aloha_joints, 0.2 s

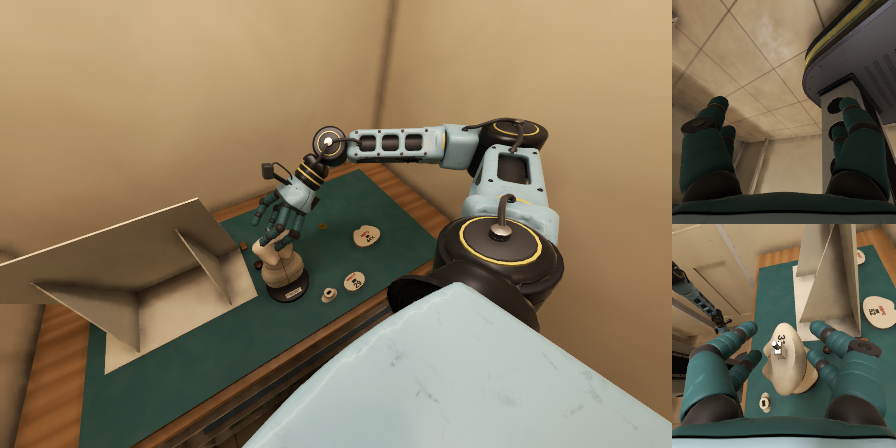R joints 75 82 -82 121 -50 52 -138, 411 -161 1098, 10 79 -60, 95 -26 -19, 53, tips 19 -35 131, 19 35 131, -19 35 131, -19 -35 131. L joints -7 20 -82 23 -85 21 -60, -78 289 505, -42 -12 -90, 62 -76 -19, 112, tips 19 66 131, 19 -66 131, -19 -66 131, -19 66 131. Torso joints 783. Base. Head -46 50. Camera 105 -55 1479, 44 -46 -77, -72 -70 0
[-0.130, 0.349, -1.428, 0.403, -1.489, 0.367, -1.054, 1.00, 0.019, 0.066, 0.131, 0.019, -0.066, 0.131, -0.019, -0.066, 0.131, -0.019, 0.066, 0.131, 1.313, 1.428, -1.428, 2.106, -0.877, 0.906, -2.412, 0.48, 0.019, -0.035, 0.131, 0.019, 0.035, 0.131, -0.019, 0.035, 0.131, -0.019, -0.035, 0.131, 0.783, 0.000, 0.000, 0.000, -0.797, 0.880]

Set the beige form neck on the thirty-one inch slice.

[-0.130, 0.349, -1.428, 0.403, -1.490, 0.367, -1.053, 1.00, 0.019, 0.066, 0.131, 0.019, -0.066, 0.131, -0.019, -0.066, 0.131, -0.019, 0.066, 0.131, 1.340, 1.525, -1.385, 2.103, -0.797, 1.010, -2.460, 0.40, 0.019, -0.030, 0.131, 0.019, 0.030, 0.131, -0.019, 0.030, 0.131, -0.019, -0.030, 0.131, 0.783, 0.000, 0.000, -0.001, -0.797, 0.880]
